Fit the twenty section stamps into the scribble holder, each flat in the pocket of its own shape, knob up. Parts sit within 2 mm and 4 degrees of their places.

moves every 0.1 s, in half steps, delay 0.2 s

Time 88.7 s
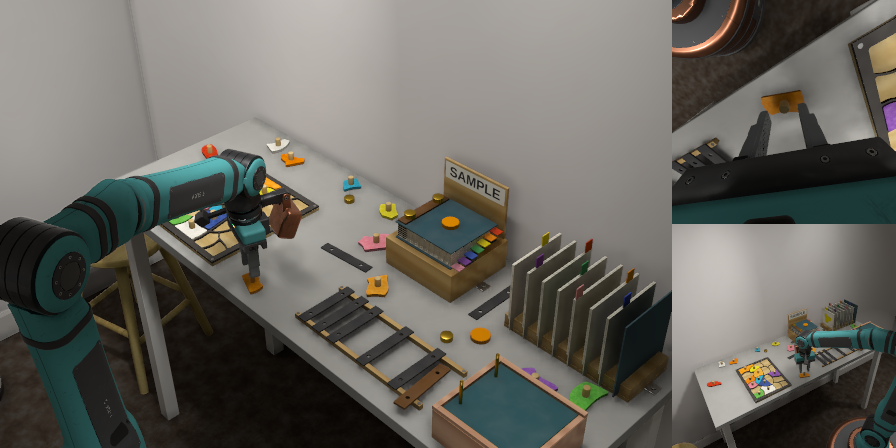C536 R446792619500600500459500591037

R500512500
R500526500500500500494
R500534500
R500534500
R500524500
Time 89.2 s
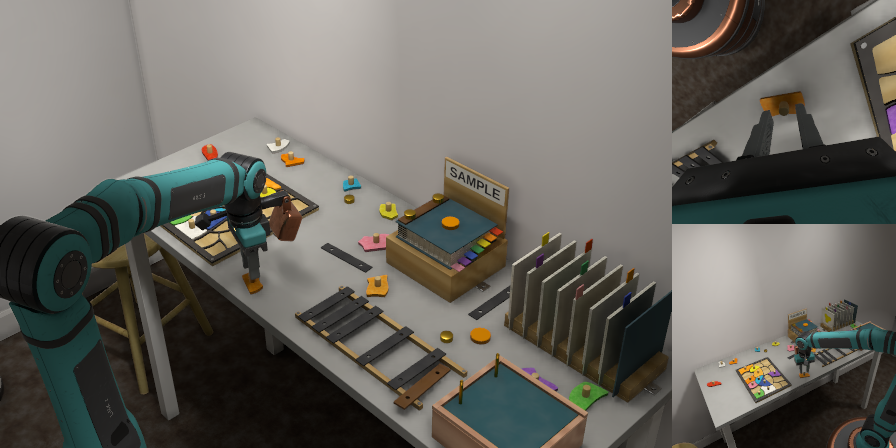C536 R446796619500600500459500591031

R498514499500500500470
R498502499
hold
hold
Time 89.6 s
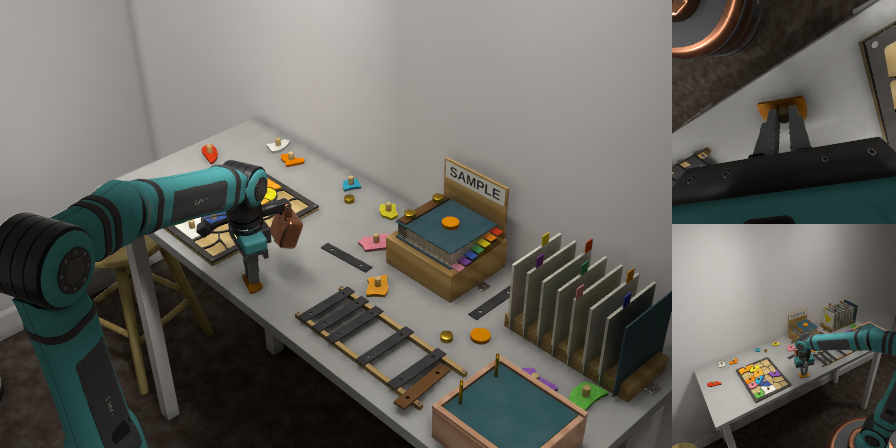C536 R446799619500600500459500591013

R500480500
R500462504502496501500
R504442521502482501500
R505432542500462500500
R508442562500438500500
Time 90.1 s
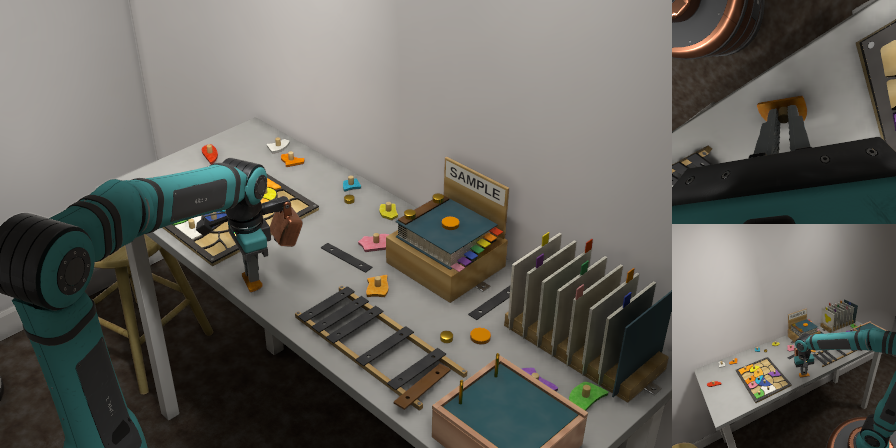C536 R446796620500600500458500591013

R510456574500420500500
R509474580500408500500
R510486584500404500500
R510492585500404500500
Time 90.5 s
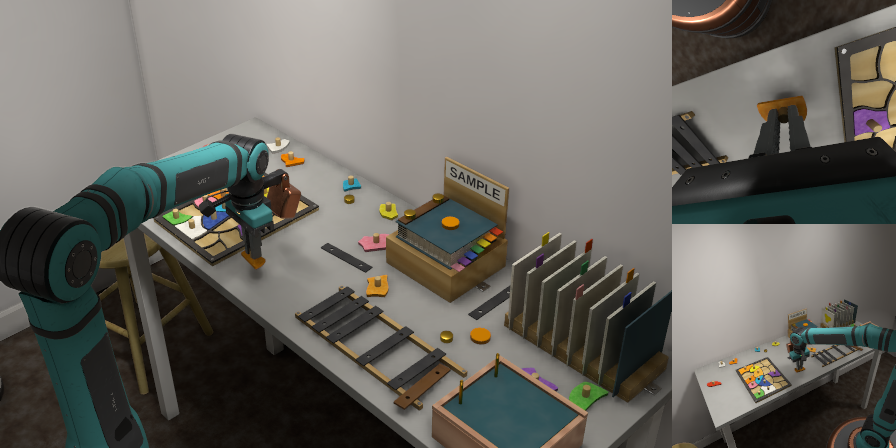C536 R448787630500600500430500572013

R512494586500404500500
R512494586501402502500
R510494585503402501500
R511494586502402500500
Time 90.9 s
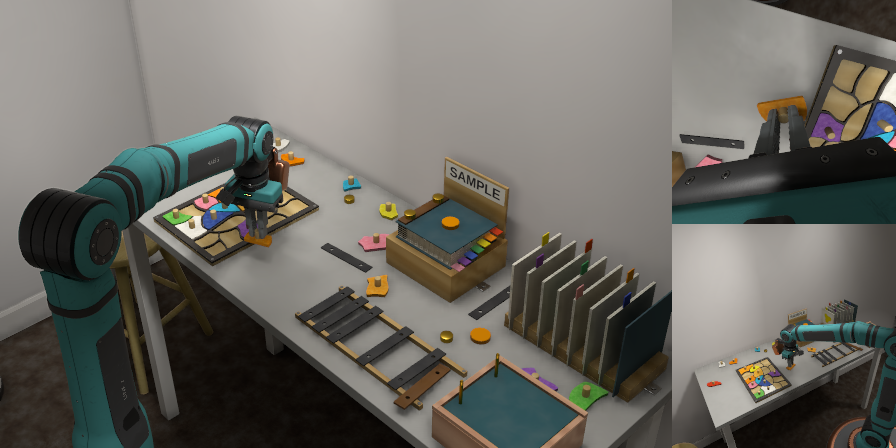C536 R449786644500600499403500526013

R510496584502402500500
R511500585500402500500
R512508583500406500500
R511526574500420500500
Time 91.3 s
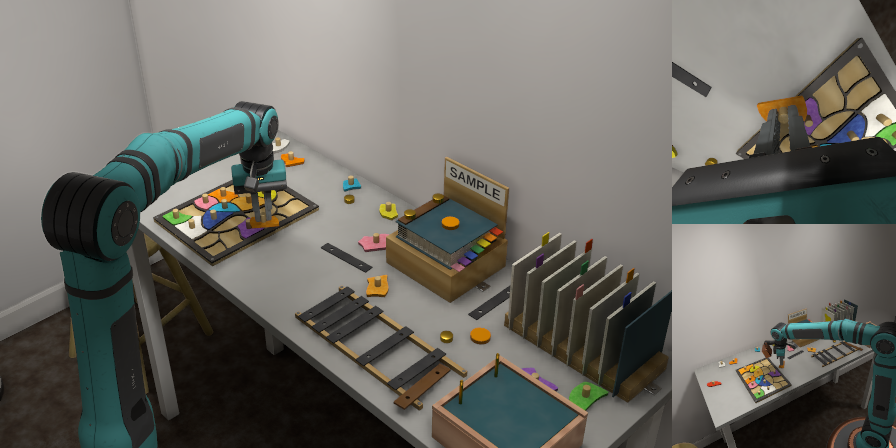C536 R451785658500600500404500471013

R509542564502440501500
R506544541502464501500
R502538520
R500524506
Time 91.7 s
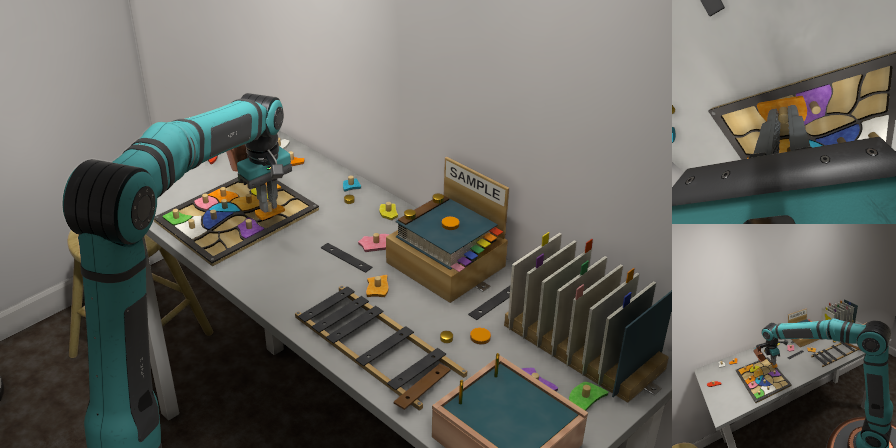C536 R453791671500600500426500433013

R499510499501498499500
hold
hold
R501496499500500500500
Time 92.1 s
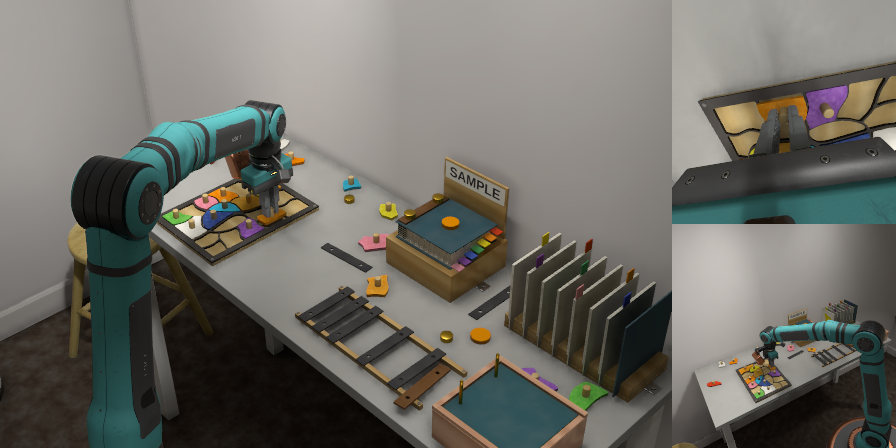C536 R453794672500600500428500431013

hold
R501500499
R500502497
R500506497
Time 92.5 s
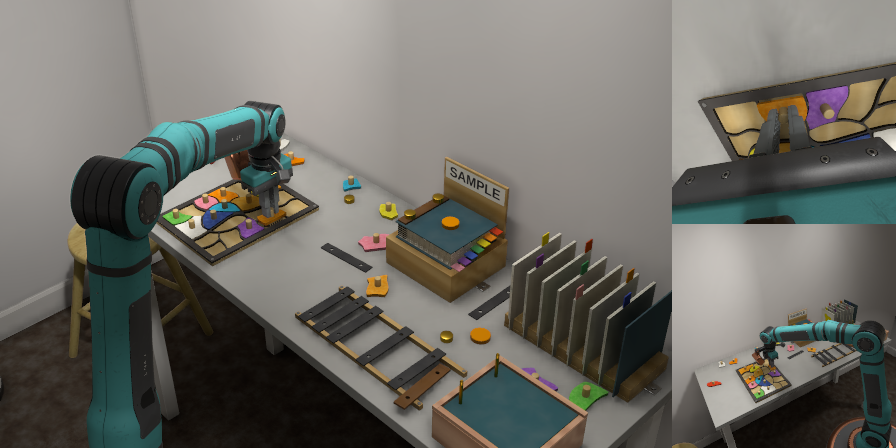C536 R453794672500600500428500431013

R500508497
R501510499
R501508499
R500506497
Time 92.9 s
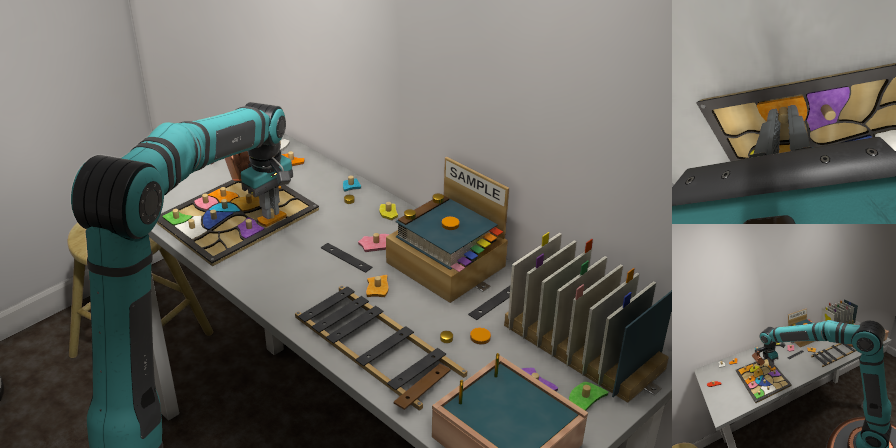C536 R453796672500600500428500431013

R500502497
hold
hold
R500498497500498500514
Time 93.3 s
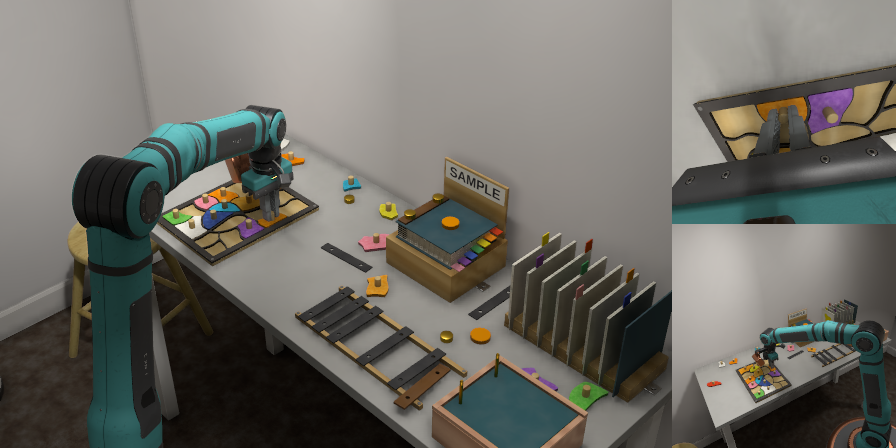C536 R453797672500600500428500431013

hold
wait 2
R500490497
R503478497
R520460491500504500500
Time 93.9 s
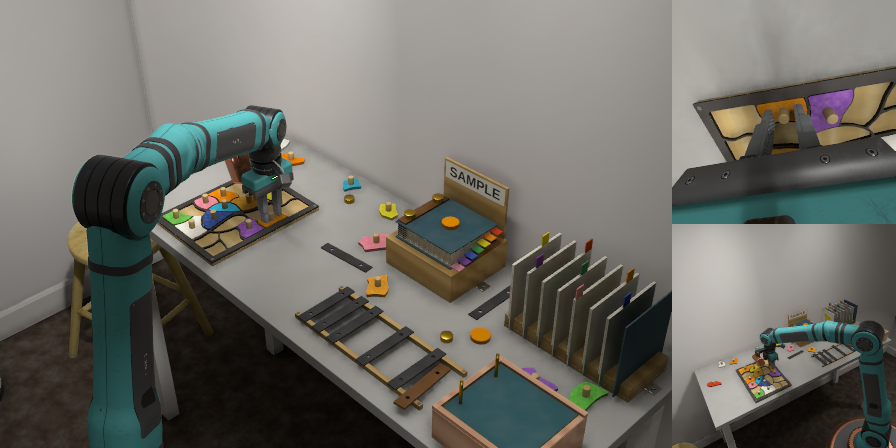C536 R453797672500600500429500430027

R547446481500512500500
R580446469500524500500
R610460456500540500500
R633476449500552500510
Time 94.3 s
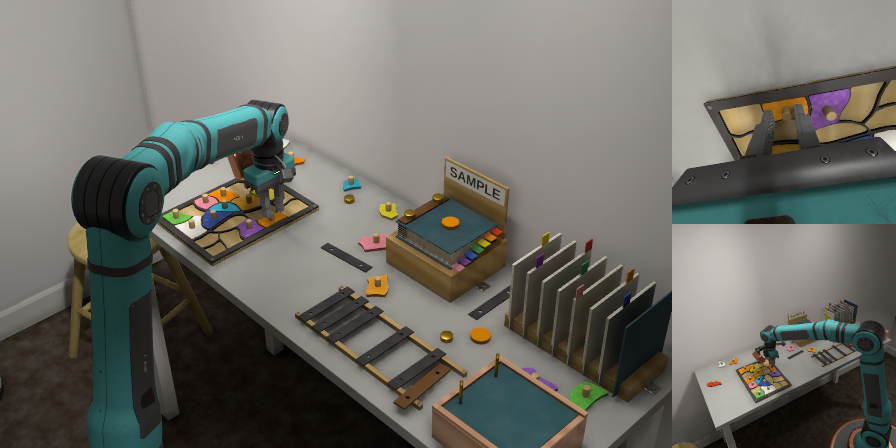C536 R457791670500600500426500432027

R643490444500560500500
R646496444500562500500
R647498444501562498500
R645498444501562498500
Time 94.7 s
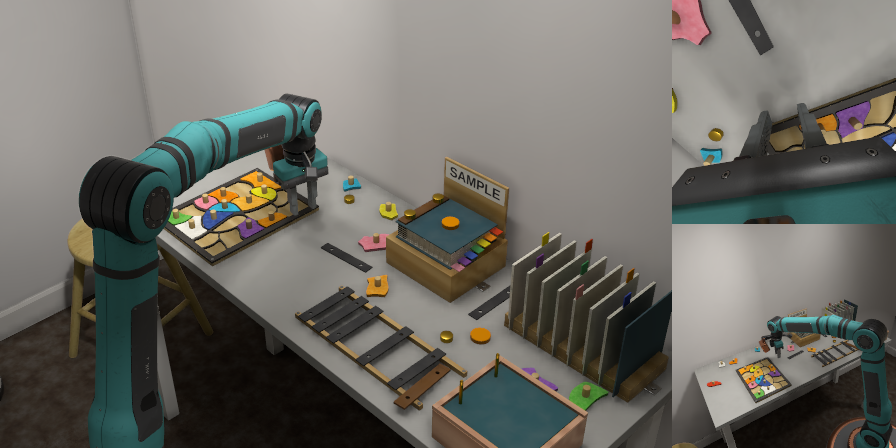C536 R478788663499600500410499455037

R639500446499558497500
R621506452499550498500
R599514462498538498500
R569522472500524498500
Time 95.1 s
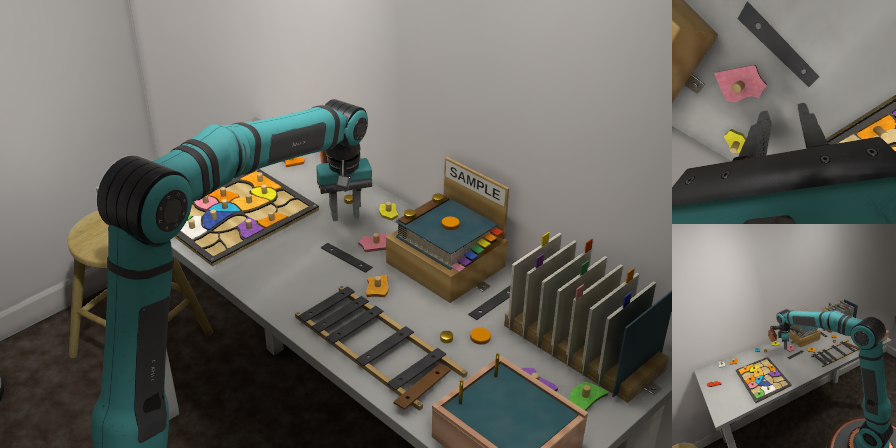C536 R501788655499600500401499488037

R539526485
R516520492
hold
R500504498
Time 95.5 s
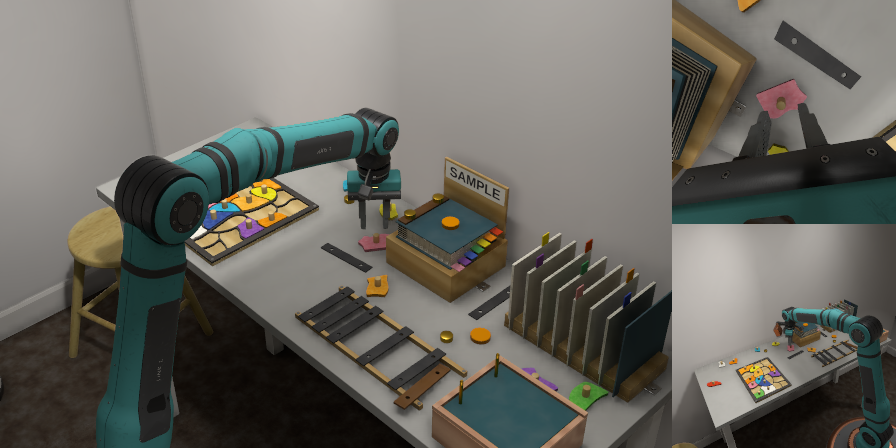C536 R512792650500600500400500501037

R500500498500500500500
hold
hold
R498512500
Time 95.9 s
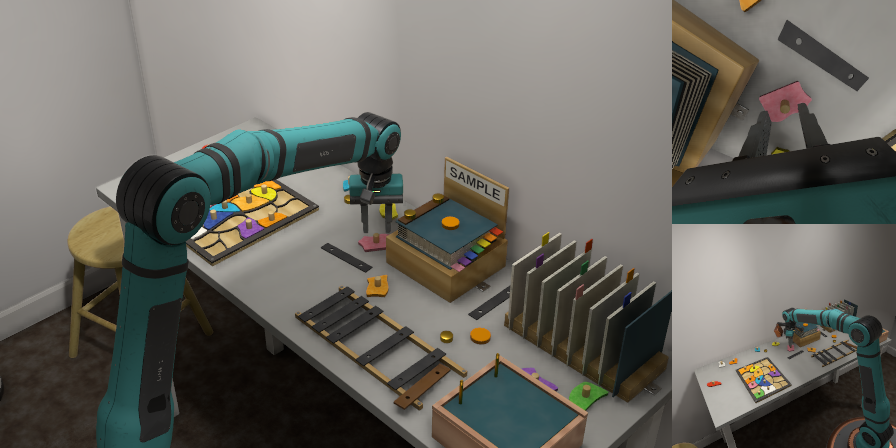C536 R512793650500600500400500501037

R496524500500500500494
R496534500
R498532500
R498522498
R500512498500500500470
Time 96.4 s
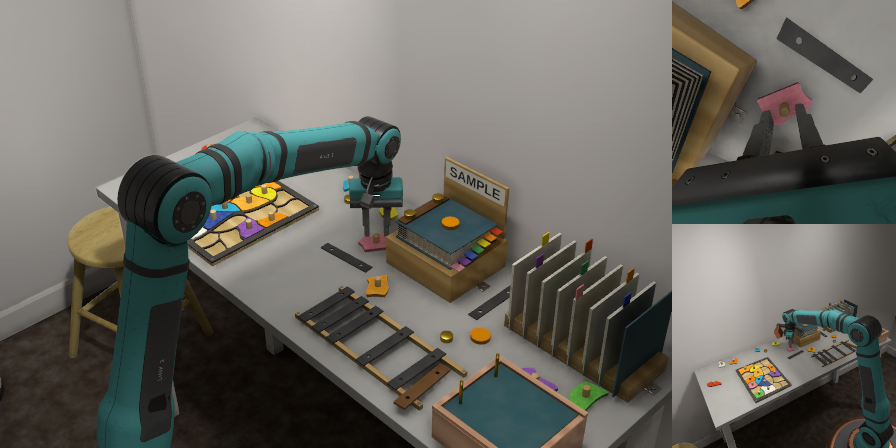C536 R512797650500600500400500502031

hold
R500498498
hold
hold
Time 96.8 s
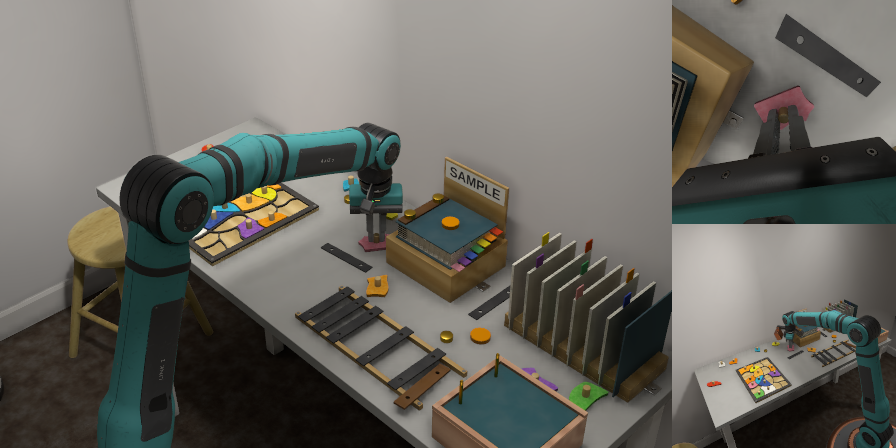C536 R512799650500600500400500501013

R498484500
R494468502
R476442514500494500500
R454428531500488500500
R425434553500476500500
R399452571500466500500
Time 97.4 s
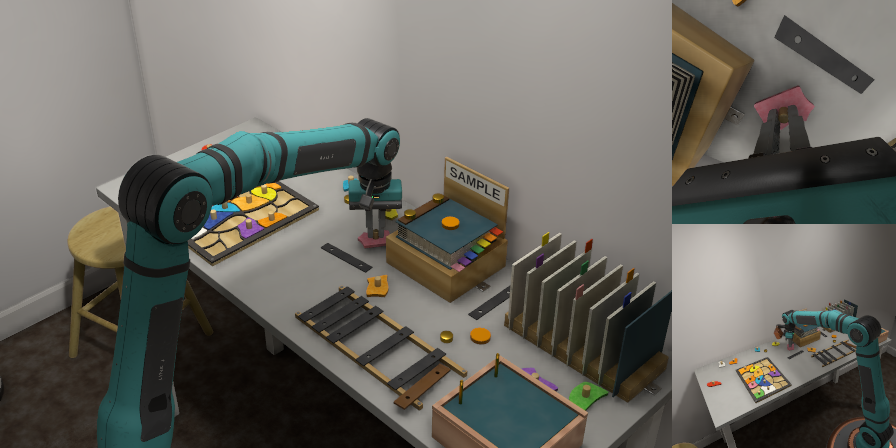C536 R510794652500600500400500500013

R382470583500458500500
R373482589500454500500
R371490589502452500500
R372494588502452502500
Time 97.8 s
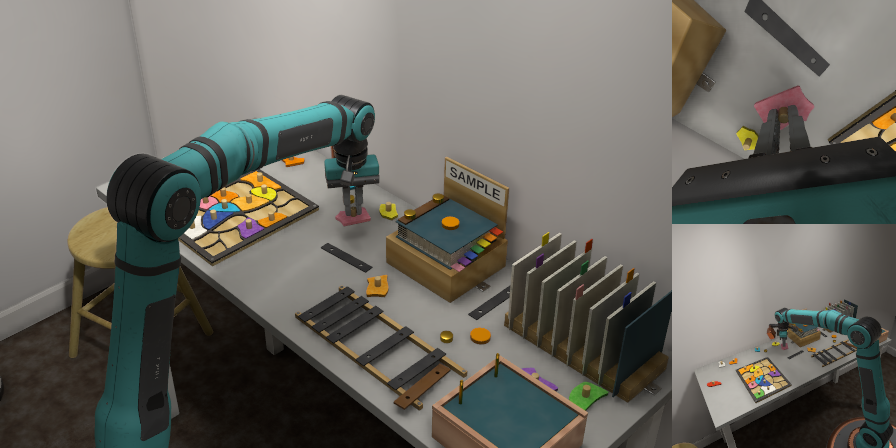C536 R495786663500600500402500482013

R377500585501456502500
R388510578501460503500
R412528562502470501500
R438544543500480500500
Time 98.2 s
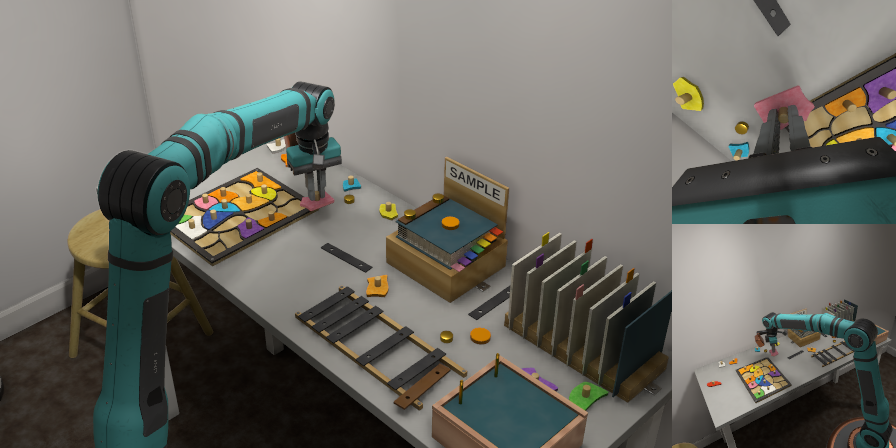C536 R472786679500600500411500455013

R467544522
R485536510
R494520501
R499508497502500501500
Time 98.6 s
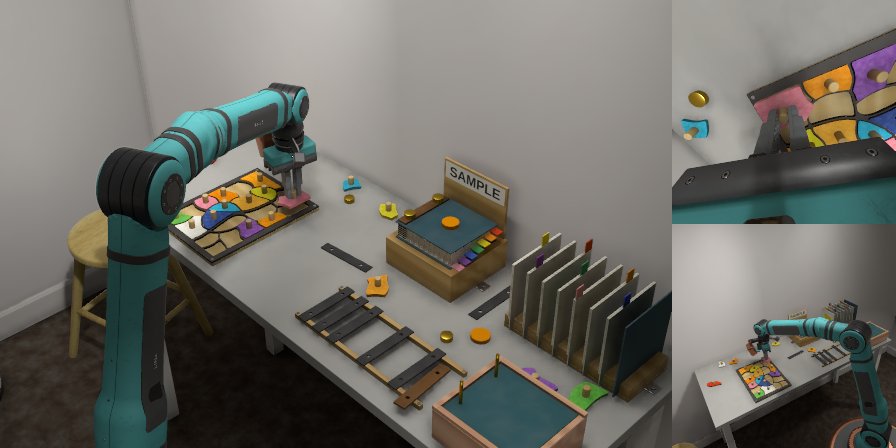C536 R464793685500600500415500447013

hold
hold
hold
R499502497
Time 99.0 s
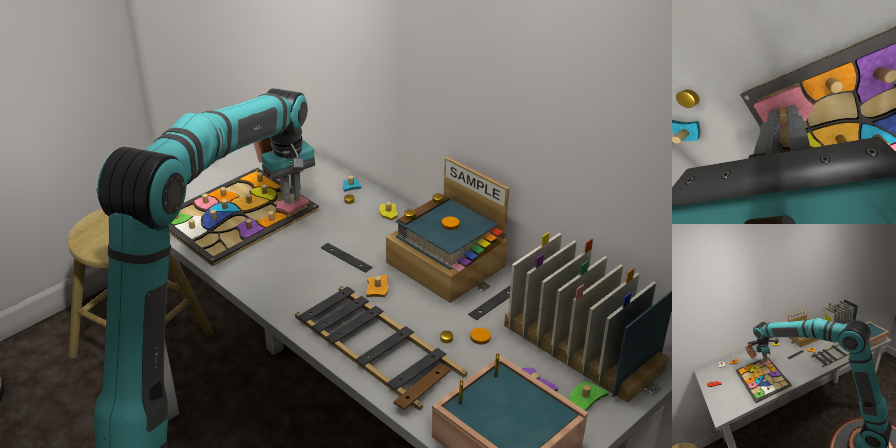C536 R464794685500600500415500447013

R499504497
R499508497
R499510497
R501510498
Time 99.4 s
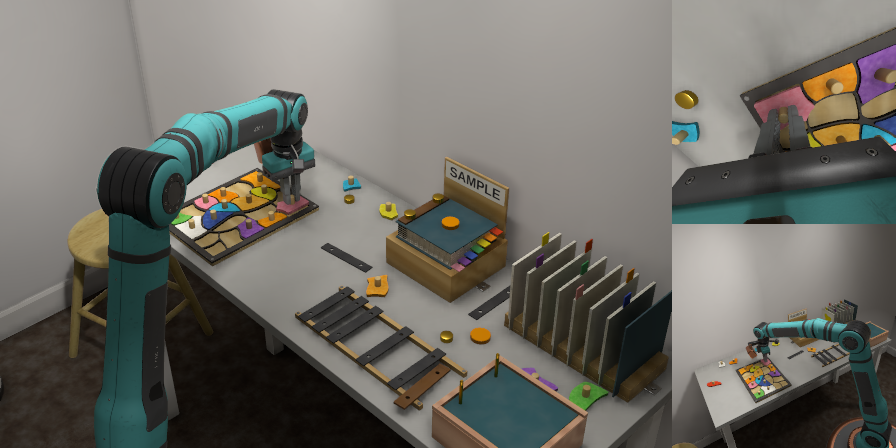C536 R464795685500600500415500447013

R501508498
hold
hold
R499500497500500500514
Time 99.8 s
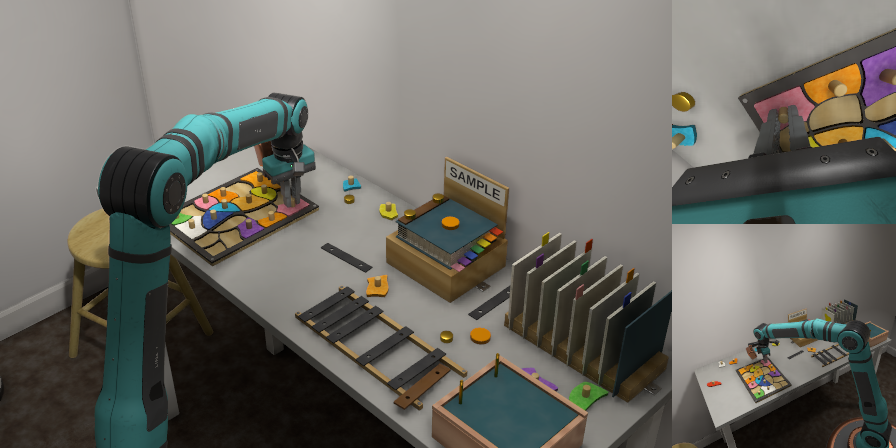C536 R464797685500600500415500447013

hold
hold
hold
R499494497
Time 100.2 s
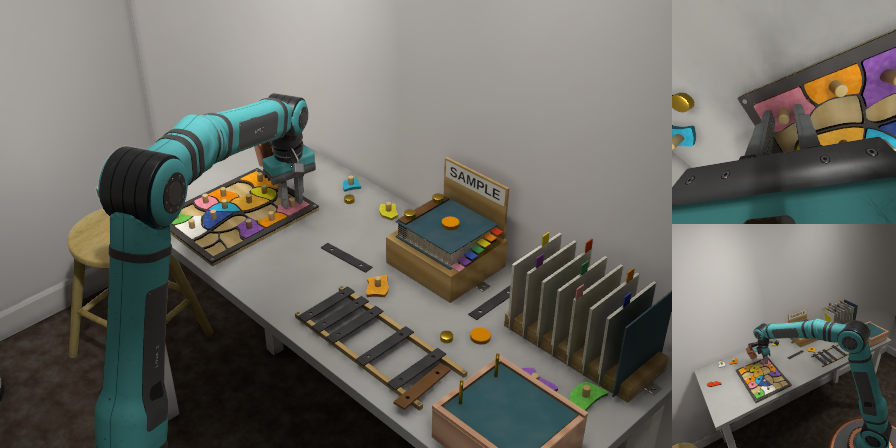C536 R464797685500600500415500447027

R498480499
R494464506
R473448532
R446444563
R419456596
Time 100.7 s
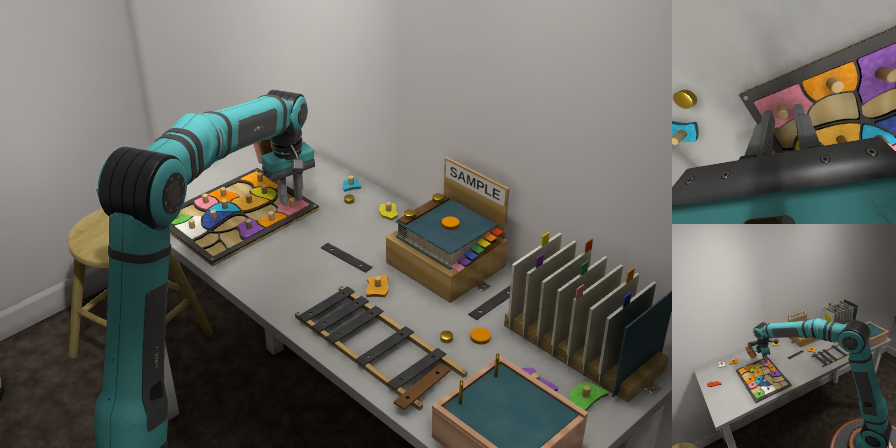C536 R463793686500600500415500447027

R402474616500498500509
R394486625
R392494628
R390496629502498501500
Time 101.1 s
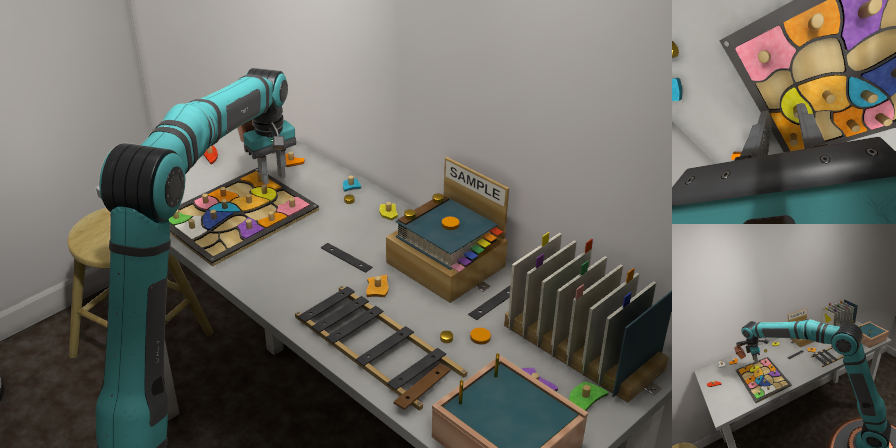C536 R447788706500600500416500446036

R390496629502496501500
R388496631
R388498630
R391498627
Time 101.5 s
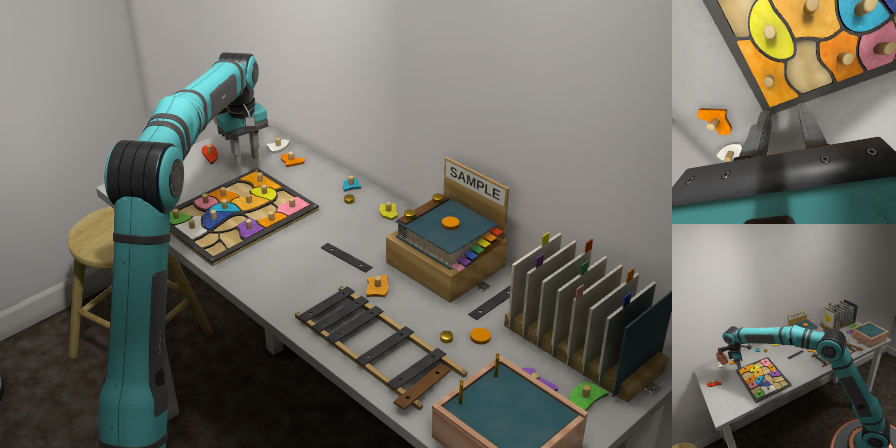C536 R429787727500600500416500445036

R398502619500498500500
R412506605
R428514584
R453522553
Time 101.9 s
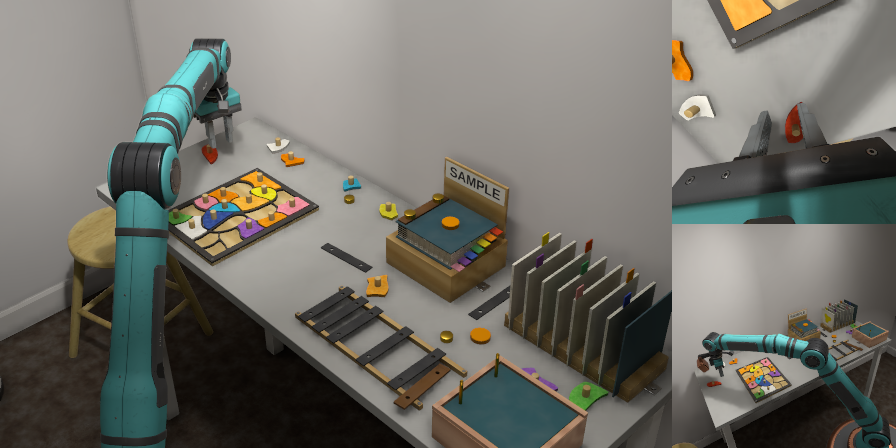C536 R415788744500600499417500444036

R476524525
R493518507
hold
hold
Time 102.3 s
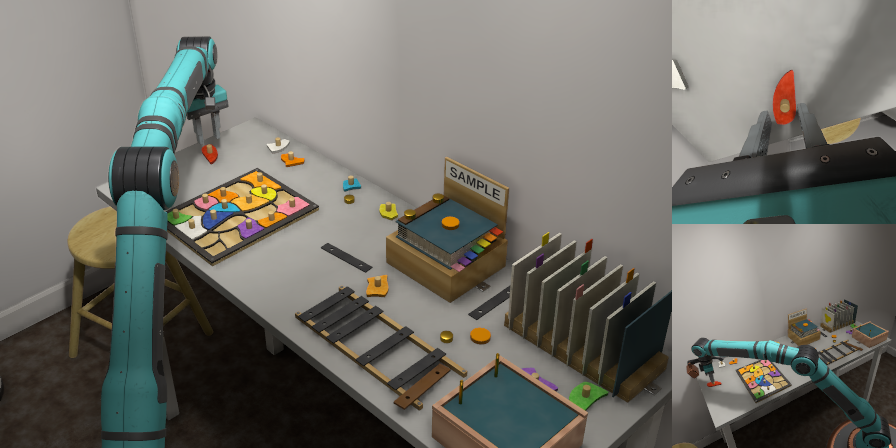C536 R409792751500600499417500444036

R499498497
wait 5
R501494496
hold
hold
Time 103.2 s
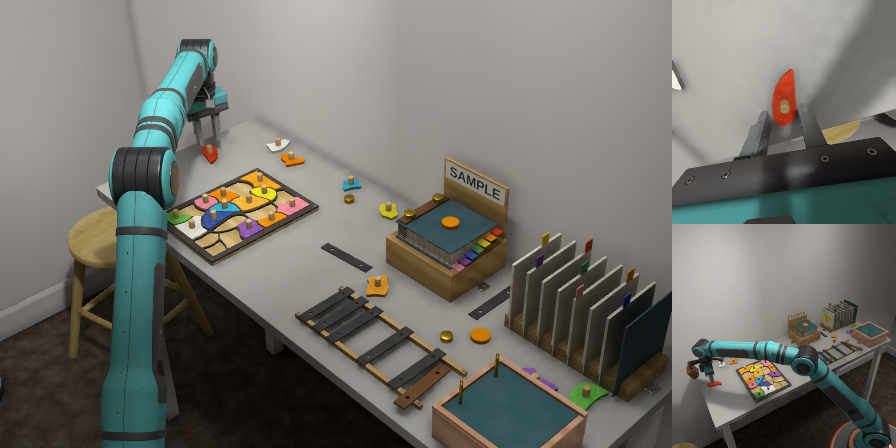C536 R409792751500600500417500444036

hold
hold
R501512498
R499524497502500501494
R499534497
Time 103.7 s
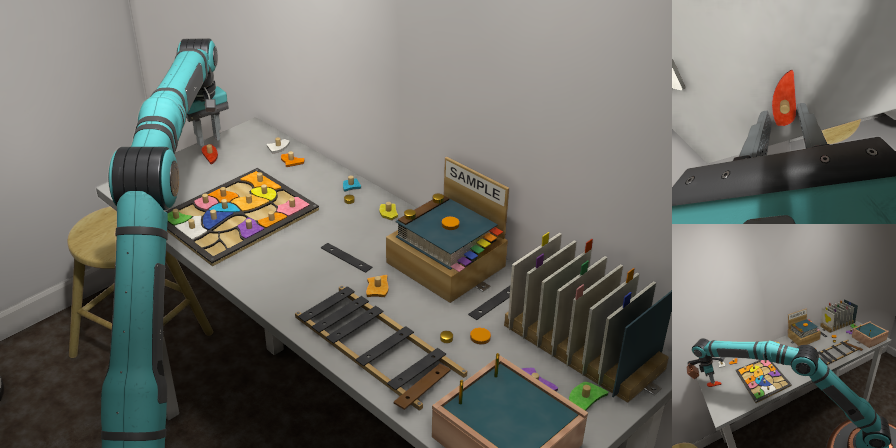C536 R409793751500600500417500444036

R499532497
R499522497
R501512498500500500470
hold
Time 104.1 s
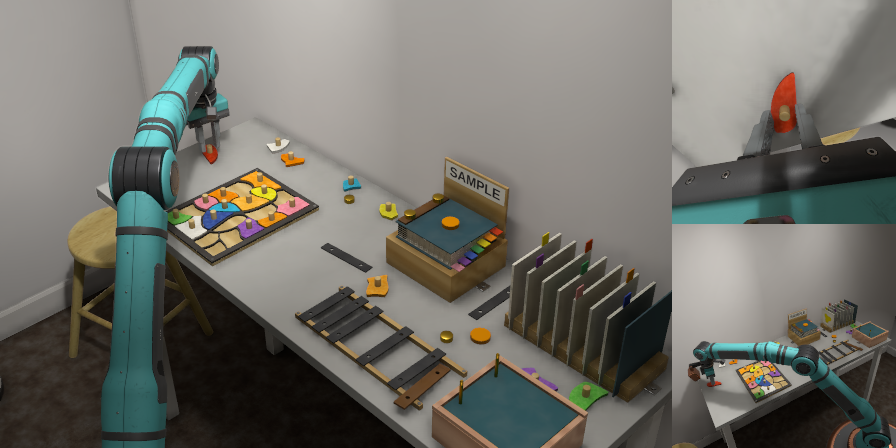C536 R409798751500600500417500444030

R501496498
hold
R499496497
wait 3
R501478496
R502460489
